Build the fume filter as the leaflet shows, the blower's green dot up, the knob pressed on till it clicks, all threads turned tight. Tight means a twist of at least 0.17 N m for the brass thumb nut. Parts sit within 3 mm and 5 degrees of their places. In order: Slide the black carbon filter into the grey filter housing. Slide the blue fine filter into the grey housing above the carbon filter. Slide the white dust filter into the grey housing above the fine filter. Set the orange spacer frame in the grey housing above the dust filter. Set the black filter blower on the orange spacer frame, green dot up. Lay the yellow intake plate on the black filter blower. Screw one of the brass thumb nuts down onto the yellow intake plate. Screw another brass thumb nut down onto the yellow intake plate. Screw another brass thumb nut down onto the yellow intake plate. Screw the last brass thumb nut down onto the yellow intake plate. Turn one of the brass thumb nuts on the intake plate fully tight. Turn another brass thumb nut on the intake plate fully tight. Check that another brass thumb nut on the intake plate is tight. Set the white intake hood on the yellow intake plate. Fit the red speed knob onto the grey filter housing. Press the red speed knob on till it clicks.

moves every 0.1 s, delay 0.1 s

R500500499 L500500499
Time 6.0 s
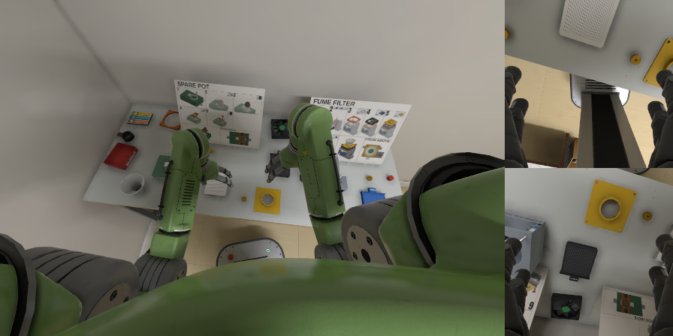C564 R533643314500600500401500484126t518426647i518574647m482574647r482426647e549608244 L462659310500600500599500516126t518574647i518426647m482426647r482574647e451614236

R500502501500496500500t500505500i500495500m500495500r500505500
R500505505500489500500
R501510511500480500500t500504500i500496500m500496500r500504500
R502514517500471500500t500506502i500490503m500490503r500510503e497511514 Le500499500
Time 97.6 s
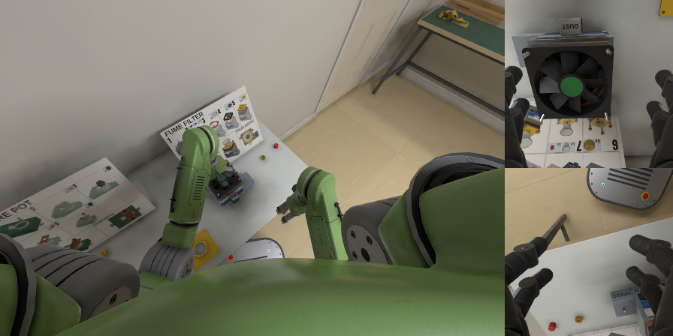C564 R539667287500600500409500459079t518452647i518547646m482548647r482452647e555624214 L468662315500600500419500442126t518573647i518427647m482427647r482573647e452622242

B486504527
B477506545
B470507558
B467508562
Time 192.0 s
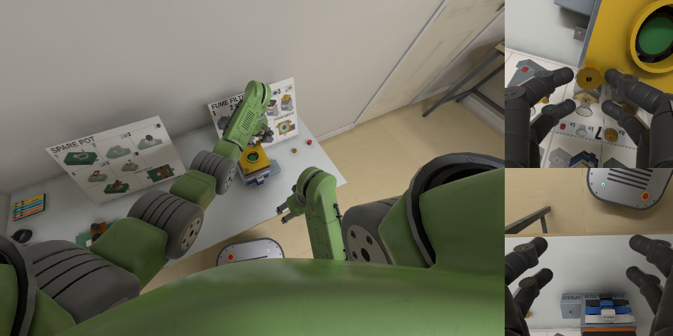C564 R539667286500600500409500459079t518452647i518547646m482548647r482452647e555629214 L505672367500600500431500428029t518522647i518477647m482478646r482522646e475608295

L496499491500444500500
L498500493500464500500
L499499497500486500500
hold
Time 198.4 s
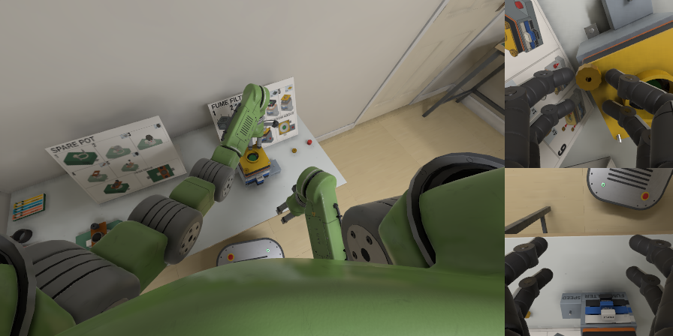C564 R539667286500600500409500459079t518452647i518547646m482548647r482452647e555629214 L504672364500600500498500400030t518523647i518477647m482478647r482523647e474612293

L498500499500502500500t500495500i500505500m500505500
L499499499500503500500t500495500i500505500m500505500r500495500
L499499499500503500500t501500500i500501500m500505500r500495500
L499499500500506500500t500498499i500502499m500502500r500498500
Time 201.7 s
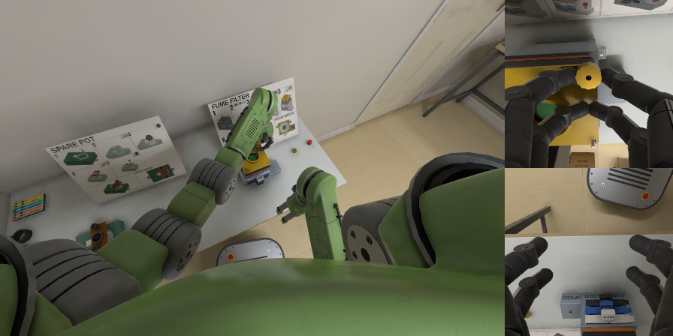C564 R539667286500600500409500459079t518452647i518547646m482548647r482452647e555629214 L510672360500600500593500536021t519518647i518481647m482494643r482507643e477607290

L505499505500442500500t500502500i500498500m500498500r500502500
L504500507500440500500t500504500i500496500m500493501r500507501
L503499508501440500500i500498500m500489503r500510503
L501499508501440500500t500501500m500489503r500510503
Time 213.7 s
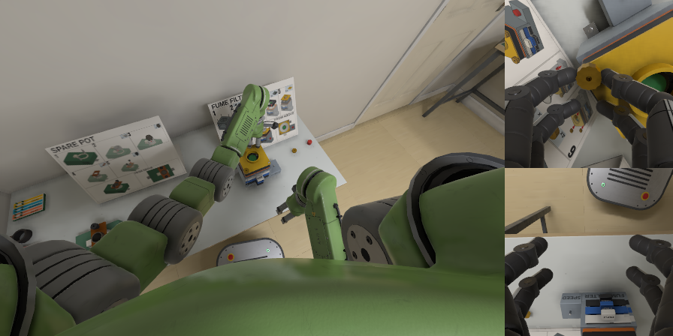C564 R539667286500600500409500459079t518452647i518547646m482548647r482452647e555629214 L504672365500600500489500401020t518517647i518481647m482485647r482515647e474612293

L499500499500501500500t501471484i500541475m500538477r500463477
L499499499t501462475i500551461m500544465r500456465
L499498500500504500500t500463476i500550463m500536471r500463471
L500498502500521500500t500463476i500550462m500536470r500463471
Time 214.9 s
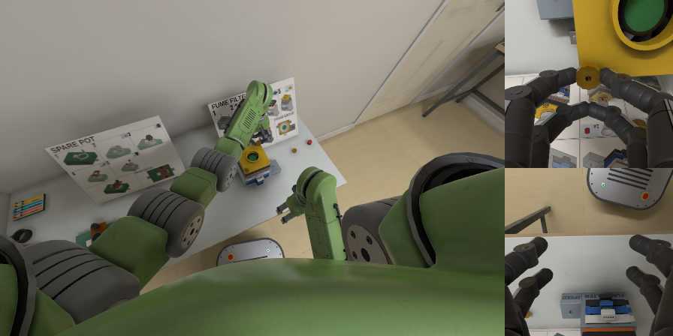C564 R539667286500600500409500459079t518452647i518547646m482548647r482452647e555629214 L507673368500600500403500477017t519515646i518483646m482496642r482505642e477605297

L508498497500550499500
L507498496500545499500
L505498495500540500500
L504498495500537500500t498465478i501548464m500535472r500465473
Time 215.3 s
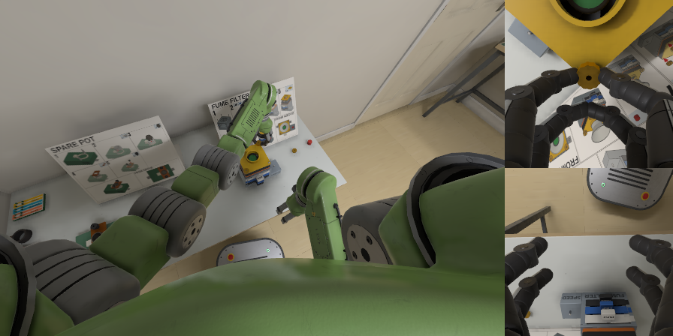C564 R539667286500600500409500459079t518452647i518547646m482548647r482452647e555629214 L510673368500600500411500545014t520514645i518485646m482496641r482503641e479603297

L504498494500534500500i501548464r500466473
L502498496500522500500i501548465m500535473
L501498497500509500500t499465479i502547466m500535473
Lt499466479i502547466m500535473r500466474
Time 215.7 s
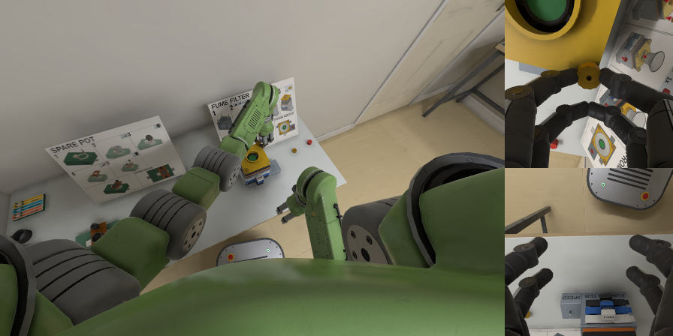C564 R539667286500600500409500459079t518452647i518547646m482548647r482452647e555629214 L512673367500600500438500578015t519515646i518484646m482496642r482504642e479603297

Li502547467m500534474r500467475
L500499498500502500500t499467480i502546468m500533475r500468476
L501499497500514500500i502545469r500468477
L502499495500524500500i502545469m500533476
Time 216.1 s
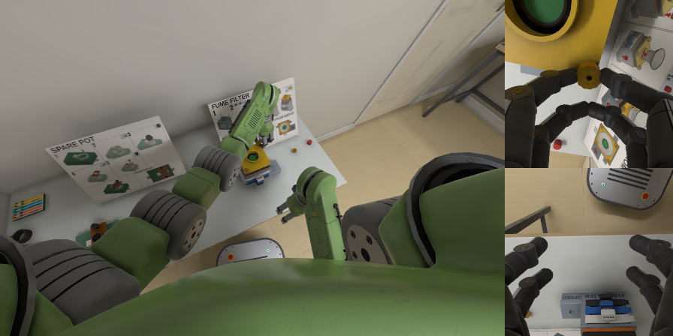C564 R539667286500600500409500459079t518452647i518547646m482548647r482452647e555629214 L512673367500600500441500581016t519516646i518483646m482495642r482504642e479603296

L501499496500519500500t499466480i502546468m500533475r500468476
Li502546467r500467475
Li502547467m500534474
Li502547467
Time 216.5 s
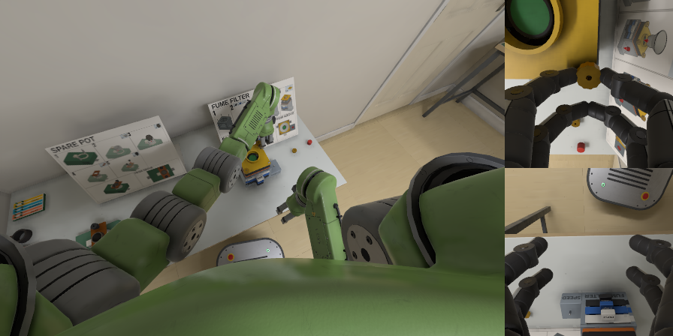C564 R539667286500600500409500459079t518452647i518547646m482548647r482452647e555629214 L512673366500600500461500592017t519516646i518483646m482495642r482504642e480604296

L500499498500502500500i502547467
L500499497500508500500i502547467
L500499496500514500500i503547467
L500499497500511500500i503547467
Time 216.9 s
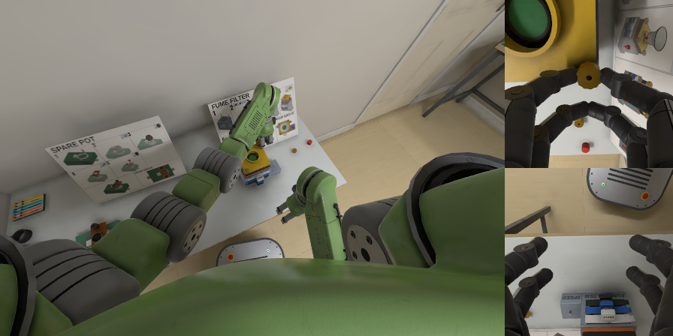C564 R539667286500600500409500459079t518452647i518547646m482548647r482452647e555629214 L513672365500600500468500595017t519516646i518483646m482495642r482504642e480604296

Li503546467
Li503547467
L500499498500501500500i503547467
Li503547467
L500499498500502500500i503546467
L500499497500508500500i503546467
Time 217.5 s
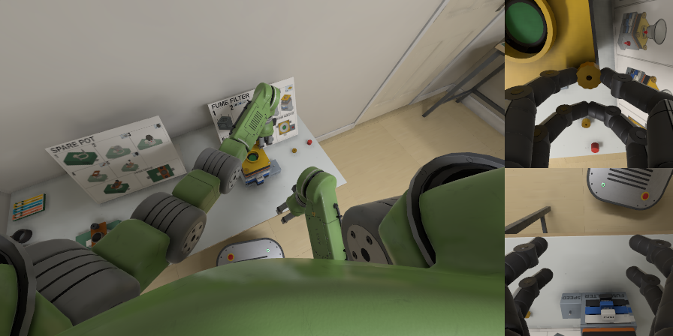C564 R539667286500600500409500459079t518452647i518547646m482548647r482452647e555629214 L513673365500600500474500597017t519516646i518483646m482495642r482504642e480604295

L500499496500514500500i503547467
L500499496500512500500i503547467
Li504547467
Li504546467
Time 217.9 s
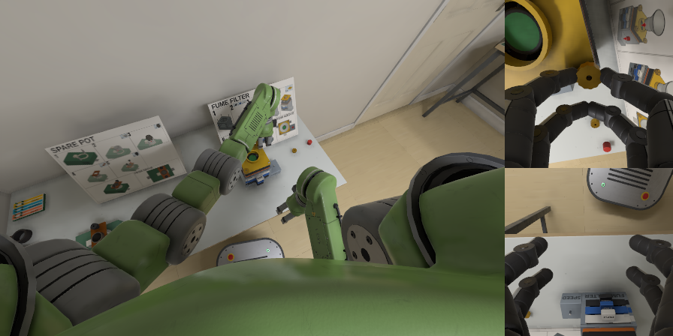C564 R539667286500600500409500459079t518452647i518547646m482548647r482452647e555629214 L513673365500600500487500599017t519516646i518483646m482495642r482504642e479604295

Li504546467
L499499498500502500500i504546468m500533475
L500499497500508500500i504546468
L500499496500514500500i504546468
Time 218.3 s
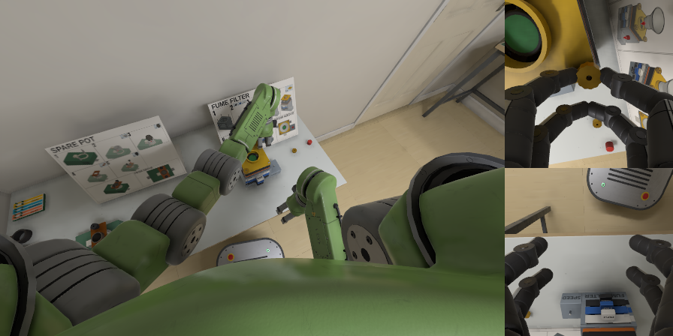C564 R539667286500600500409500459079t518452647i518547646m482548647r482452647e555629214 L513673364500600500490500599017t519516646i518483646m482495642r482504642e479604295

L500499496500512500500i504546468
Li504546468
Li504546468
Li504546468
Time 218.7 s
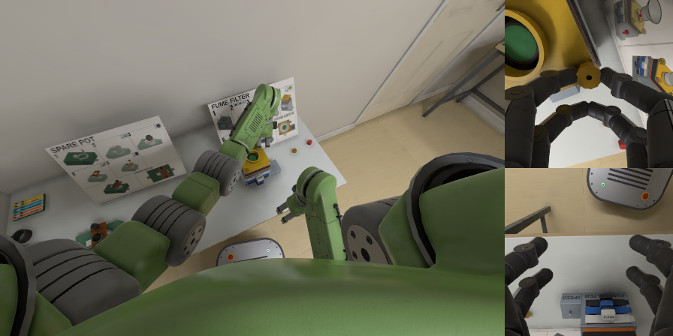C564 R539667286500600500409500459079t518452647i518547646m482548647r482452647e555629214 L513673364500600500502500600017t520516646i518483646m482495642r482504642e479605294

Rt500502500i500497500m500498500r500503500 Lt498473486i503538478m500527482r500474483
Rt500508500i500491500m500492500r500508500 L499499498t499490496i502514495m500510495r500490495
Rt500511500i500488500m500489500r500512500 Lt500501500i500500501m500500501r500500501
Rt500510500i500488500m500489500r500512500 L499499498500500500500t500501500i500499500m500499500r500501500
Rt500511500i500488500m500488500r500512500 Lt500501500i500499500m500499500r500501500
Rt500511500i500490500m500488500r500511500 Lt500501499i500498499m500499499r500501499
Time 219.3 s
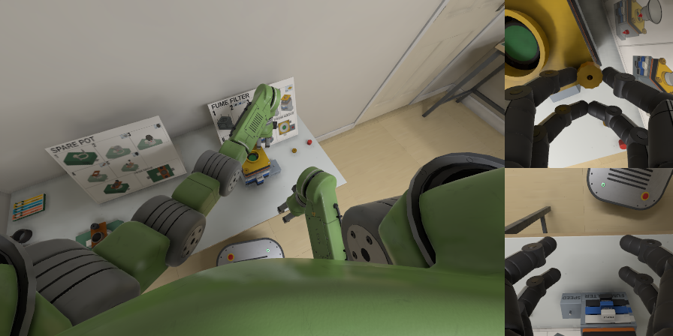C564 R539667286500600500409500459058t518463647i518537646m482539647r482463647e555629214 L513672364500600500502500600022t520519647i518481647m482493644r482506643e479605294

Rt500509498i500488498m500488498r500512498 Lt500504499i500495499m500493500r500507500
Rt500502500i500499500m500498500r500502500 Lt499509500i500492500m500485502r500515503
Rt500504499i500496499m500494499r500505499 L499497499i500494500m500485503r500516503
Rt500515496i500481494m500480493r500519494 L499489499t499503500m500488502r500512502
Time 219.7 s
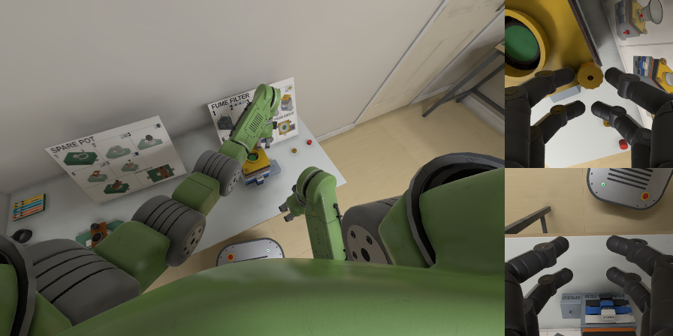C564 R539667286500600500409500459035t518473646i518525646m482526646r482475646e555629214 L513673364500600500502500600031t519524646i518477647m482486644r482513644e479605294

R499500500t500501500i500500501m500499500r500501500 L498481498t500499500r500507501
R499501508500497500500t500495502i500506502m500506502r500494502 L494477492t500498500m500496501
R498502518500494500500 L488479483r500502501
R497504531500491500500 L478486470
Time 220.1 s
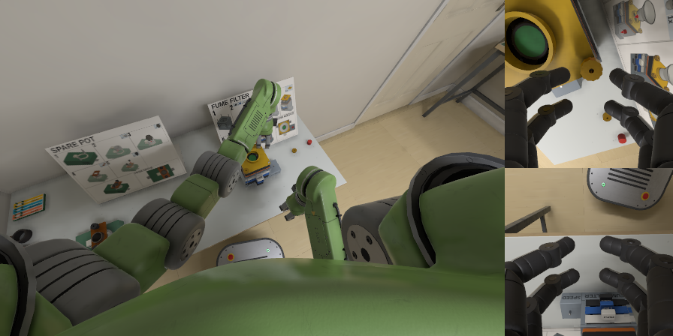C564 R539668288500600500409500458029t518477646i518522646m482521645r482479645e554629216 L512666363500600500502500600037t519527646i518474647m482475646r482525646e478605293

R496506541500488500500t500499500 L470494460
R496507548501486499500 L466500454
R497507551501484499500 L466502453
R498507551501483500500 L466503453
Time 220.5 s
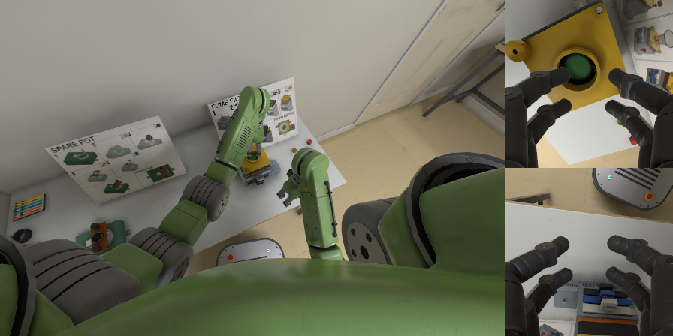C564 R538671304500600499417499444036t518474647i518526646m482526647r482474647e550632232 L501662348501600501502499600037t519526646i518474647m482474647r482526647e470615279

R500508552501483500500 L466503453
R504510551501481500500 L467503453
R509512549501478500500 L467503452
R517515546501475500500 L466503452
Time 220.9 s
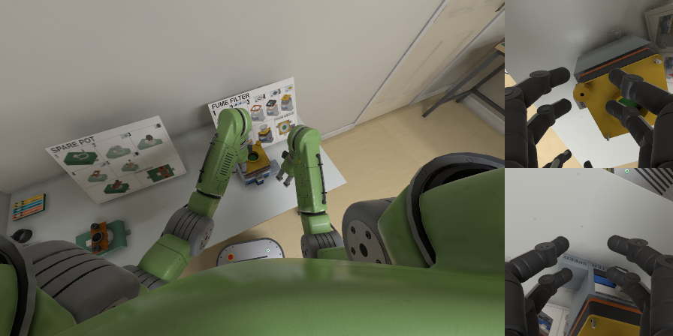C564 R539675326500600499434499425037t518474647i518526646m482526647r482474647e547634253 L488663329501600501502499600037t519526646i518474647m482474647r482526647e460622260

R522516543502473500500 L466503453
R525516543502472500500 L466504453
R524515544502473500500e505488538 L466504453e490501473
R523513545502474499500e503491521 L467503453e487494449
